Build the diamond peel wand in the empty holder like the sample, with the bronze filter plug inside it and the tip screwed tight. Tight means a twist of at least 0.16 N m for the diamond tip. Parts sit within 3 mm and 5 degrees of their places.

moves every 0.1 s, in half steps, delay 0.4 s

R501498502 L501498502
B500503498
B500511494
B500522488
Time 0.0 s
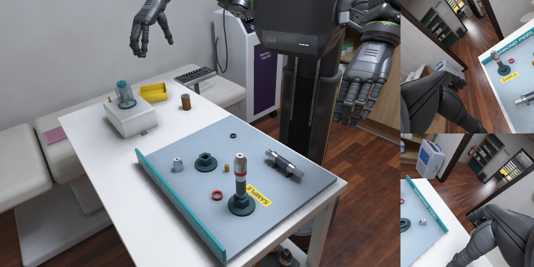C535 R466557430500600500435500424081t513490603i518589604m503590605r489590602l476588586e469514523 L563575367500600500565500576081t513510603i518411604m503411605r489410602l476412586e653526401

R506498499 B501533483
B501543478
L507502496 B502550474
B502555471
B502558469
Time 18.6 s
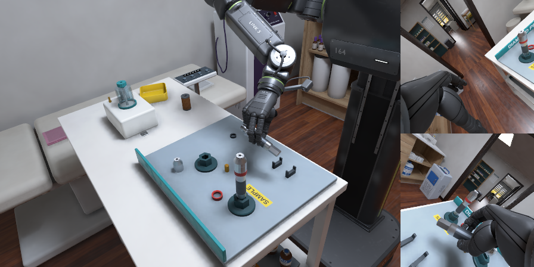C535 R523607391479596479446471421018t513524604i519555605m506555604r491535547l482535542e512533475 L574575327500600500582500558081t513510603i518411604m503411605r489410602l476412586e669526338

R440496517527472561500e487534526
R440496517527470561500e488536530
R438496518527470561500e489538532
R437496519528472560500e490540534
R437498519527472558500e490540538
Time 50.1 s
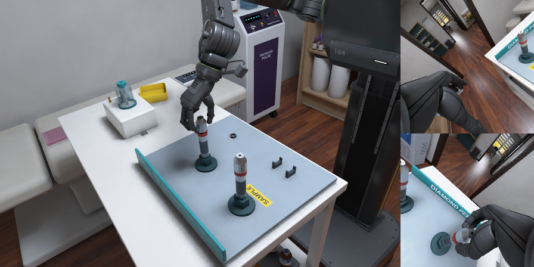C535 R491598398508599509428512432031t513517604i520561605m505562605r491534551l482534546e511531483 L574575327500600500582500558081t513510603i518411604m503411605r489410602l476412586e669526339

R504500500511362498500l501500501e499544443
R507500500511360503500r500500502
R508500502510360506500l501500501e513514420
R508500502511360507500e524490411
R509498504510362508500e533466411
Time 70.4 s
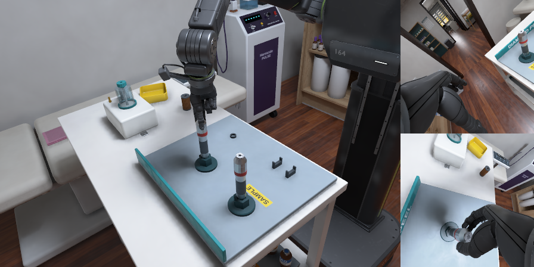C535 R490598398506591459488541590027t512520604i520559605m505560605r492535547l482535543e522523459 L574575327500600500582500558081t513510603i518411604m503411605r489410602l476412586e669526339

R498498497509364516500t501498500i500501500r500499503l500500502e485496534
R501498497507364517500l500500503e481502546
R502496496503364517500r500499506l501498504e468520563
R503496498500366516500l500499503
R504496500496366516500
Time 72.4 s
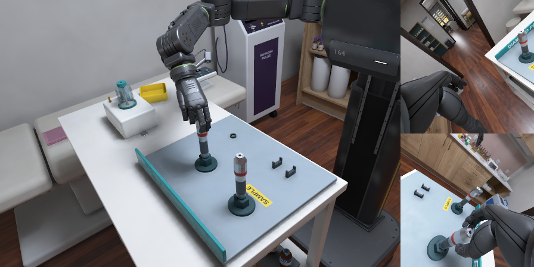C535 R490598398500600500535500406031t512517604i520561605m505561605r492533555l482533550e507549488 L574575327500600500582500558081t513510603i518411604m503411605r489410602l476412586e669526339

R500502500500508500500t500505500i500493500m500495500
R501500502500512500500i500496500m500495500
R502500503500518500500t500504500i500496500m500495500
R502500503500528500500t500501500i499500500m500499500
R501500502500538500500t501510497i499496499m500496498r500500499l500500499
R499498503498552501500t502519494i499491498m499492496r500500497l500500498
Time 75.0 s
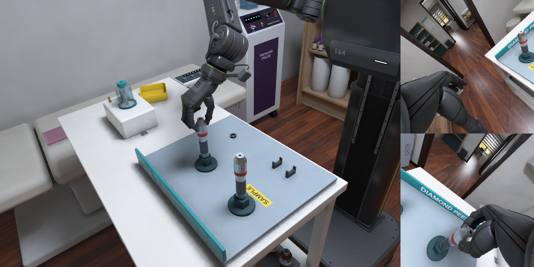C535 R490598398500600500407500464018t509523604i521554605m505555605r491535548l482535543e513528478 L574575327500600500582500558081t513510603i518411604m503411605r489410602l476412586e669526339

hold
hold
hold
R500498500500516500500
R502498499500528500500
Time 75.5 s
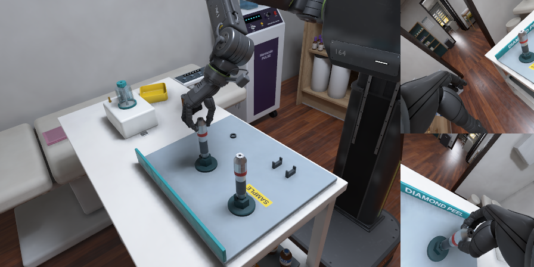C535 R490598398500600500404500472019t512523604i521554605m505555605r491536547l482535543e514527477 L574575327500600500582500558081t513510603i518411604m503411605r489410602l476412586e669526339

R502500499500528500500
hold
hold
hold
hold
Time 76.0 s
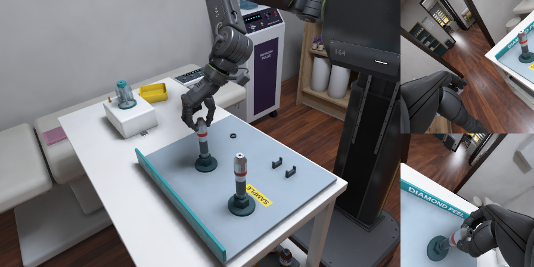C535 R490598398500600500403500477018t512523604i521554605m505555605r491536547l482535543e514528475 L574575327500600500582500558081t513510603i518411604m503411605r489410602l476412586e669526339

R502498503500480500500t508521492i497490496m500490496
R506498506500460500500t508517494i497492497m500492497
R507498508500446500500t508514496i498493498m500493498e490502543
R509498507500446500500t506512497i498494498m500494498
R509498507500462500500t504510498m500495499
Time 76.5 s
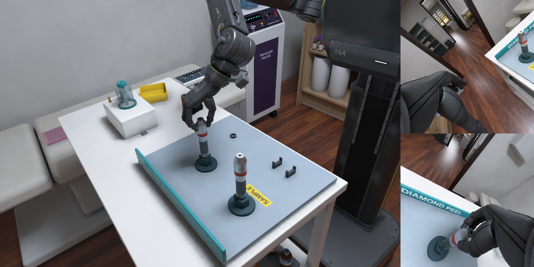C535 R490599398500600500402500482018t512523604i521554605m505555605r491536547l482535543e514528474 L574575327500600500582500558081t513510603i518411604m503411605r489410602l476412586e669526339

Rt501508498i499494498
R505500504500492500500i499494499m500496499
Rt500507499
Rt499506499
hold
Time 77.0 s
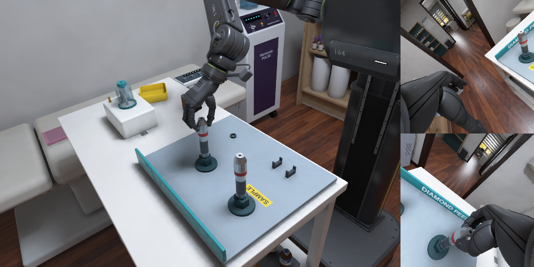C535 R491598398500600500412500452020t516523604i519556605m505555605r491536547l482535543e513528482 L574575327500600500582500558081t513510603i518411604m503411605r489410602l476412586e669526339

Rt500505499i499496499m500497499
Rt500502500i500499500m500499500
R501498502t501500500i500501500m500501500
R501496502t501499500i500502500m500502500
R501490502t501499500i500502500m500502500
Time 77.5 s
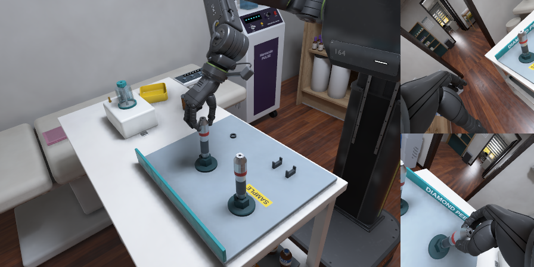C535 R491598398500600500413500450020t515522605i520556605m505555605r491536547l482535543e513528482 L574575327500600500582500558081t513510603i518411604m503411605r489410602l476412586e669526339

R501452509t500498500i500502500m500503500
R501410518t500495500i500505500m500505500r500500501l500500501e513462530
R500394532t498490500i500510500m500510500r500500503l500498502e516454546
R501404546t498489500i500510500m500511500r500499503l501497503e515460554
R500428547i500507500r500498505l500499503
R499448542r500500503l500500502
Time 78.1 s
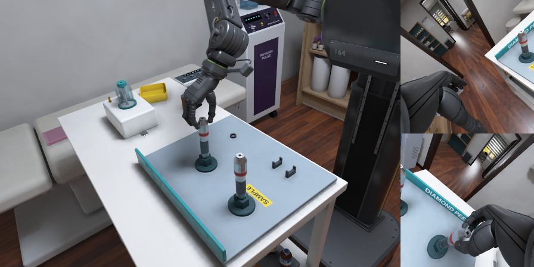C535 R491593399500600501413500451028t515519605i520560606m505559605r492536547l482536543e513525484 L574575327500600500582500558081t513510603i518411604m503411605r489410602l476412586e669526339

R498468529r500500503l500500501
Rt499499500l500500501
Rr500500502l500500501
Rl500500501
Rl501500501
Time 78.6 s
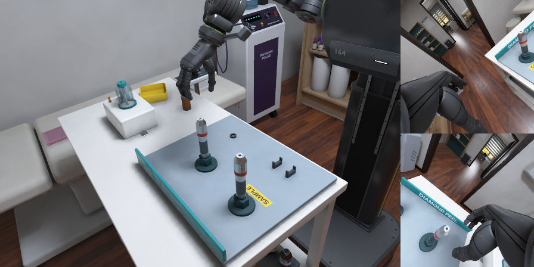C535 R491578407500600500413500450049t514509605i520570606m505570605r492535553l482533547e516520494 L574575327500600500582500558081t513510603i518411604m503411605r489410602l476412586e669526339

Rr500499501l501500501
Rl500500501
Rl500500501
Rl500500501
hold
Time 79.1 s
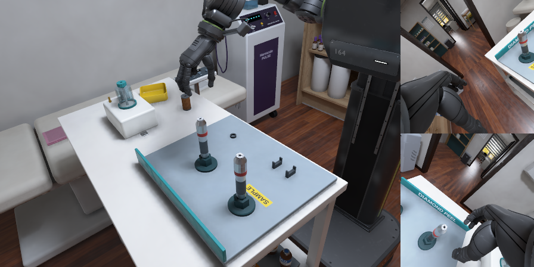C535 R491577408500600500413500451050t513508605i520570606m505570605r492534555l482533548e516519494 L574575327500600500582500558081t513510603i518411604m503411605r489410602l476412586e669526339

hold
hold
hold
Rm501500500
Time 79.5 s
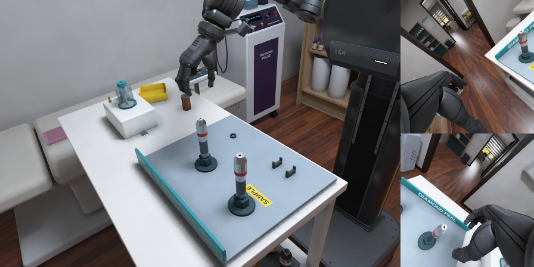C535 R491577408500600500413500451050t513508605i520570606m505570605r492534555l482533549e516519494 L574575327500600500582500558081t513510603i518411604m503411605r489410602l476412586e669526339

done
